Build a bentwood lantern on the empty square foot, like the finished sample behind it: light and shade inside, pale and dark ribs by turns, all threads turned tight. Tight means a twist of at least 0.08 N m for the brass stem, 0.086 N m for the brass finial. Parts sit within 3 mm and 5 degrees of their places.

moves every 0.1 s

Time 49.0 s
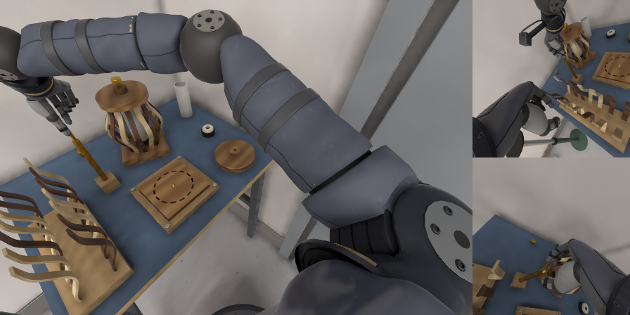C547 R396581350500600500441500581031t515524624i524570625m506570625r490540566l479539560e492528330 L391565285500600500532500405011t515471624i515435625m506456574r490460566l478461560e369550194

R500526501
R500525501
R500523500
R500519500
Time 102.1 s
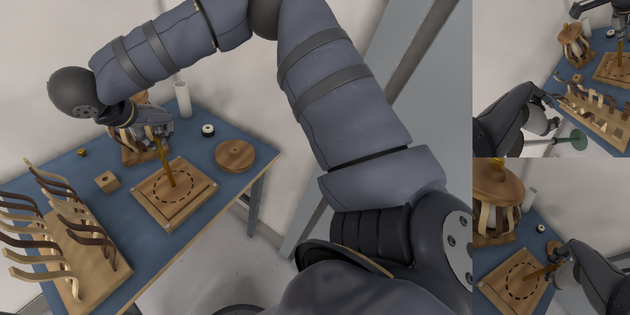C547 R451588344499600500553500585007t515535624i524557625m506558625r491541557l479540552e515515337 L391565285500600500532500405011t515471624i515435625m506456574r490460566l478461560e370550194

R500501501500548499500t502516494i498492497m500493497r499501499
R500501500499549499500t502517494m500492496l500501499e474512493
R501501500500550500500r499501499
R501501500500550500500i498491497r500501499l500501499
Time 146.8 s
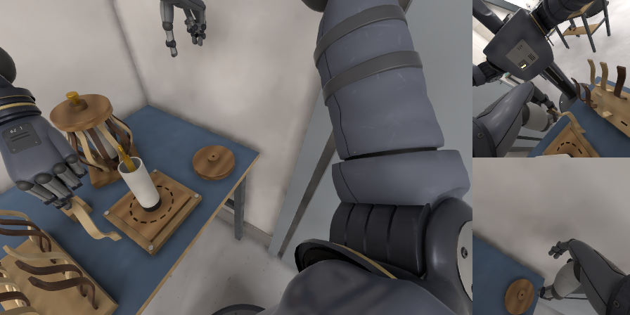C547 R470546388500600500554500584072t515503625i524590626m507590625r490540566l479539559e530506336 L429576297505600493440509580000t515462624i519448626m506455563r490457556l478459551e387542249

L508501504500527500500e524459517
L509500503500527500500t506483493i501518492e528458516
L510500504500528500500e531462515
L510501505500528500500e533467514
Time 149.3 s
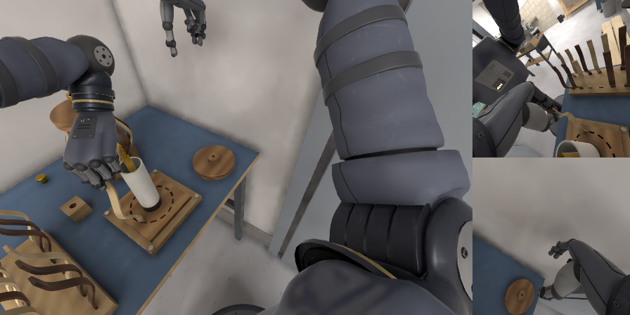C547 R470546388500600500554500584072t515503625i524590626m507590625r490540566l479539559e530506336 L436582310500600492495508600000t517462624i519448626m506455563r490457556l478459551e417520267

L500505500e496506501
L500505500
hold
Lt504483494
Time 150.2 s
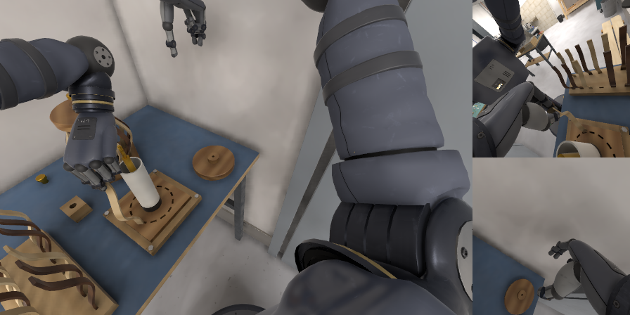C547 R470546388500600500554500584072t515503625i524590626m507590625r490540566l479539559e531506336 L436582309500600492495508600000t519462624i519448626m506455563r490457556l478459551e416521267

L500494493
L499496494
hold
hold
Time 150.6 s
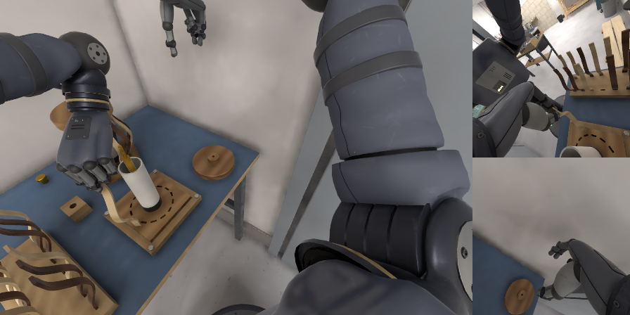C547 R470546388500600500554500584072t515503625i524590626m507590625r490540566l479539559e530506336 L436580308500600492495508600000t519462624i519448626m506455563r490457556l478459551e414519265

hold
Lt502483493
hold
hold
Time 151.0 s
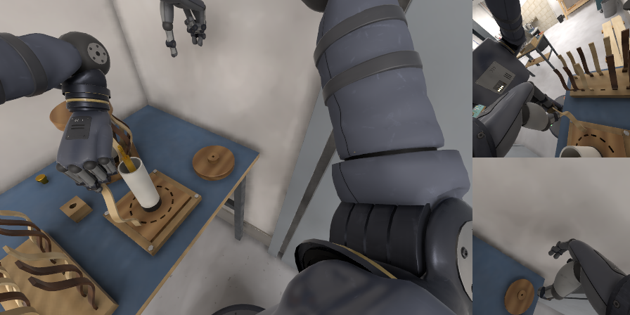C547 R470546388500600500554500584072t515503625i524590626m507590625r490540566l479539559e530506336 L436580307500600492495508600000t519462624i519448626m506455563r490457556l478459551e414519265

L501500501500506500500e505498502
L502500502500511500500e510495503
L502500501500512500500
L502500501500510500500e509495502
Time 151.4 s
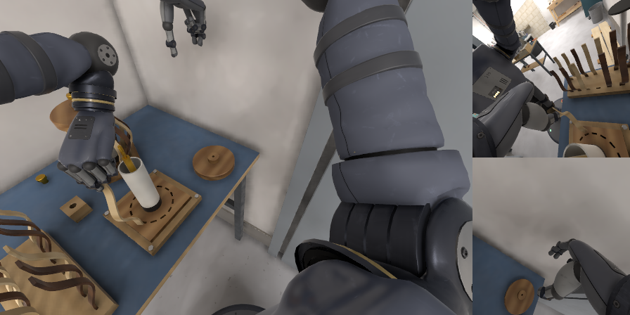C547 R470546388500600500554500584072t515503625i524590626m507590625r490540566l479539559e530506336 L436581308499600492508508599000t519462624i519448626m506455563r490457556l478459551e417518266

L501499501500508500500
L500499500500506500500t501484494
L500500500
hold
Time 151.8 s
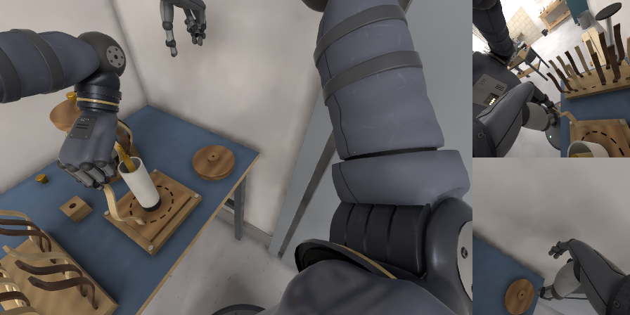C547 R470546388500600500554500584072t515503625i524590626m507590625r490540566l479539559e530506336 L436580308498600492517509598000t519462624i518448626m506455563r490457556l478459551e419516266

hold
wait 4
L500501502500499500500
L500503504e504501503
L499504504500499500500e505501503
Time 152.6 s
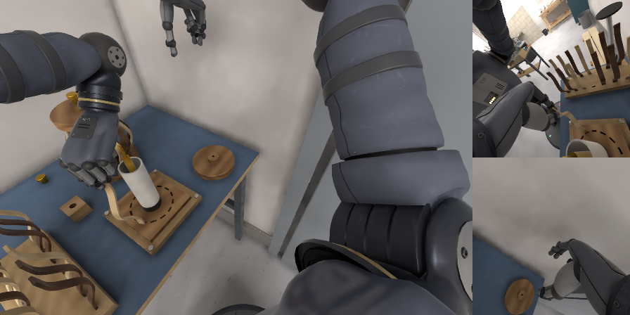C547 R470546388500600500554500584072t515503625i524590626m507590625r490540566l479539559e530506336 L436581309498600492516509598000t518462624i518448626m506455563r490457556l478459551e420517267

L499503503500498500500
L500502502
L500503500
L500505499
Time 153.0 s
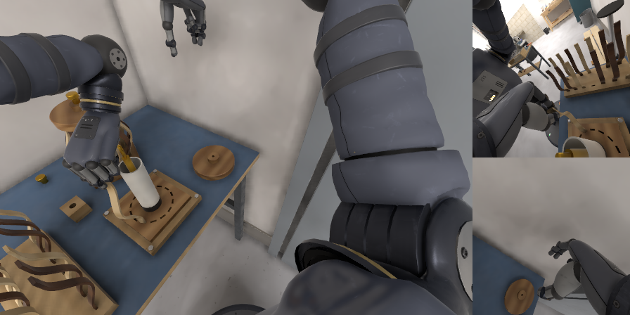C547 R470546388500600500554500584072t515503625i524590626m507590625r490540566l479539559e530506336 L436582310499600492514509599000t518462624i518448626m506455563r490457556l478459551e420518268

L500506500e495507502
hold
hold
Lt500484493
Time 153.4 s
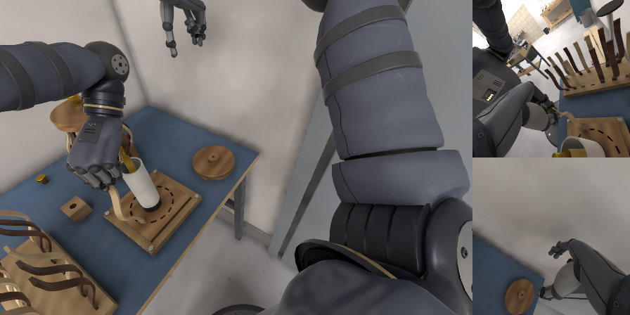C547 R470547388500600500554500584072t515503625i524590626m507590625r490540566l479539559e531506336 L436584310499600491514509599000t518462624i518448626m506455563r490457556l478459551e419520268

hold
hold
L501503504
L501507508
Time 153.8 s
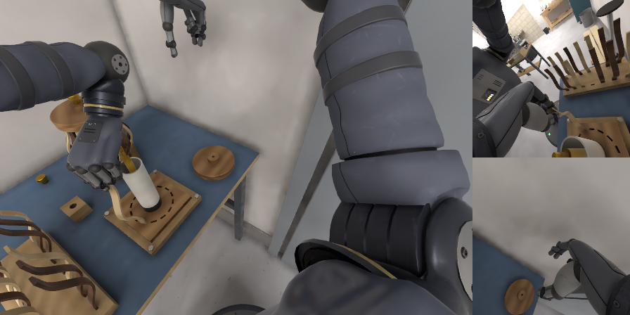C547 R470547388500600500554500584072t515503625i524590626m507590625r490540566l479539559e530506336 L436584310499600492514509599000t518462623i518448626m506455563r490457556l478459551e420521269

L501510507
L501511504
L500507501
hold
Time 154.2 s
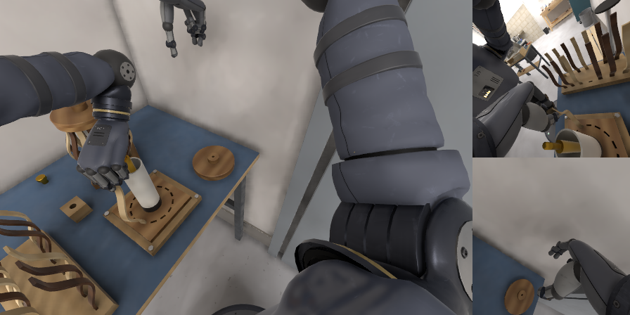C547 R470547388500600500554500584072t515503625i524590626m507590625r490540566l479539559e530506336 L437588313499600491514509599000t518462623i518448626m506455563r490457556l478459551e421524271

L500501499
hold
Lt501488496i501515494
Lt500496499i500505498
Lt500501500i500499500
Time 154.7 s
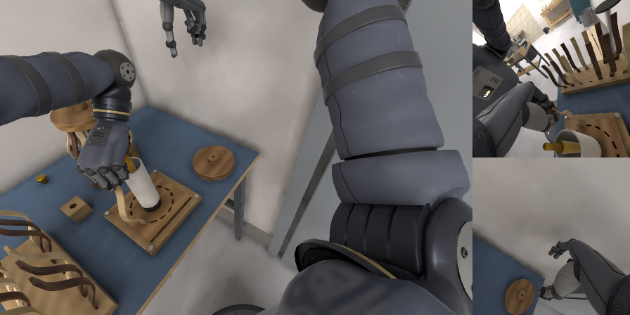C547 R470547388500600500554500584072t515503625i524590626m507590625r490540566l479539559e530506336 L437588313498600492514509599000t518463624i518447626m506455563r490457556l478459551e421524271

Lt500502500i500498500
Lt500503500i500497500
Lt500504500i500496500
L500498500t499509500i498489499m500501505r500502504l500500503
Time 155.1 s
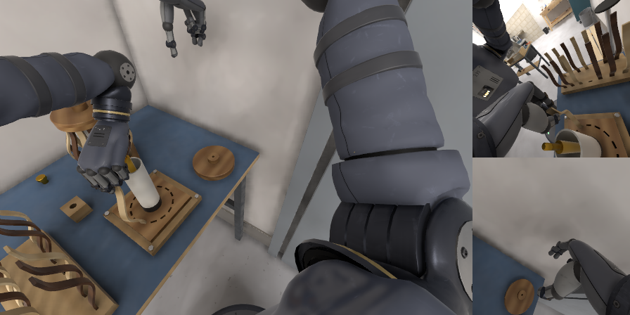C547 R470547388500600500554500584072t515503625i524590626m507590625r490540566l479539559e531506336 L437589313499600492514509599001t518466624i518444626m506455563r490457556l478459551e421524271

L500488500t498506501m500502507r500501504l500501503e506489497
L500477499i497493500m500502508r500502507l501502506e513478495
L499473497501497500500m500500506r500501504l500501503e509476492
L498476493502492500500i499500500r500500503e499480489
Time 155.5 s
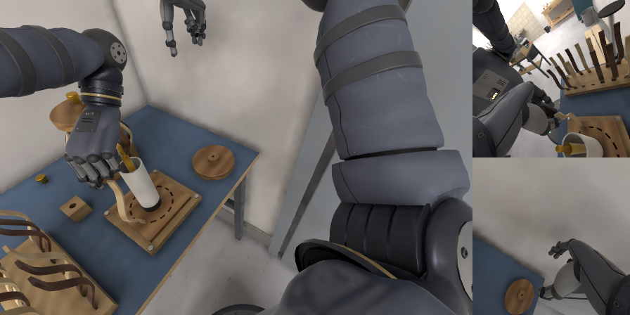C547 R470546388500600500554500584072t515503625i524590626m507590625r490540566l479539559e530506336 L436579312499600493511507599011t516472625i515434626m506457572r490459563l478460556e424517268

L494486485503483500500t499500500r500500502l500500502e477488483
L491497479504475500500m500500501r500500502e458499477
L488503477506470501500m500500501r500500502e448507472
L487505478506468502500r500500502l501500501e449510468
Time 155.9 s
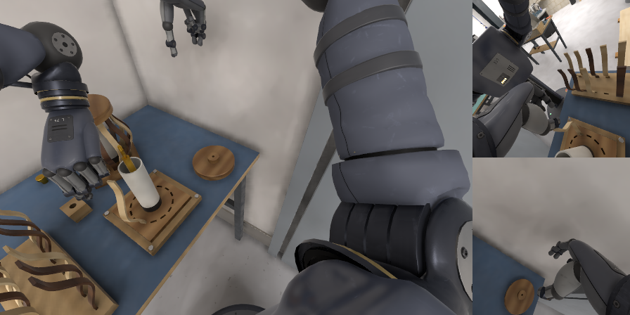C547 R470546388500600500554500584072t515503625i524590626m507590625r490540566l479539559e531506336 L432578304499600500473500596011t515472625i516435625m506457574r490459565l478460558e409515259

L487504480505467502500l501500501e455510467
L486502483505467503500e463507466
L484500487504468503500e472500466
L482498490504468503500l500500501e476500467
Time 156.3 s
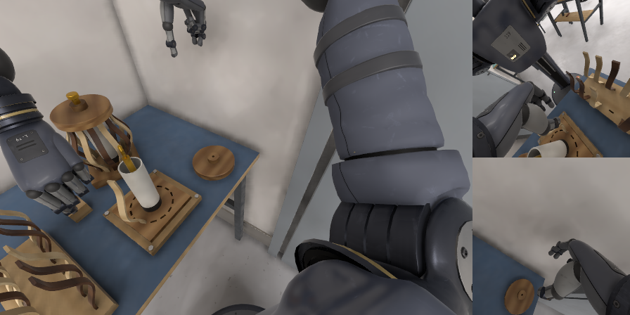C547 R470546388500600500554500584072t515503625i524590626m507590625r490540566l479539559e530506336 L425579297493600505431491571011t515472625i516435625m506457574r490459566l479460559e392517244

L480497493503467503500e478504469
L479496495502467503500e479507470
L478495497501467502500e482507472
L477495498500467501500
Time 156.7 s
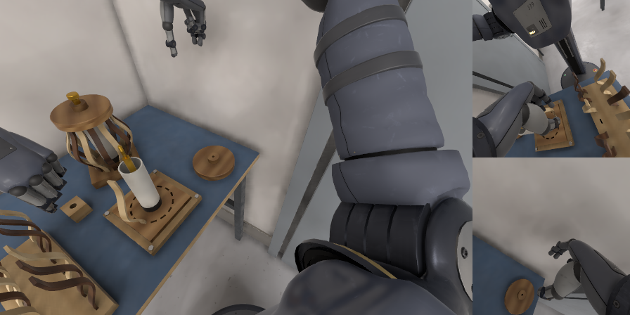C547 R470546388500600500554500584072t515503625i524590626m507590625r490540566l479539559e531506336 L416577296487599502405487529011t515472625i516435625m506457574r490459566l479460560e383519231

L477495498500467500500
L477496498500468500500
L477498496501468498500
L477500495501467497500
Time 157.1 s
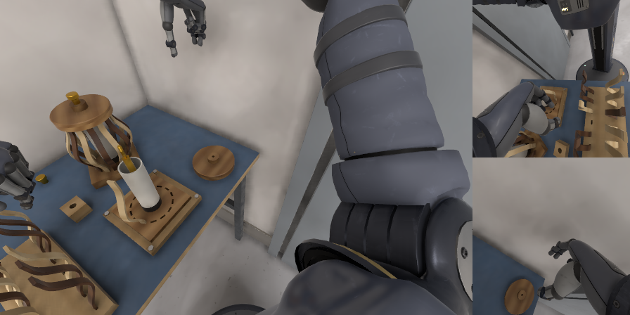C547 R470546388500600500554500584072t515503625i524590626m507590625r490540566l479539559e530506336 L407576294488599497402488486011t515472625i516435625m506457574r490459566l479460560e378520219

L478500493502467496500
L479500493503468495500
L480500493505469494500
L480499494506470494500
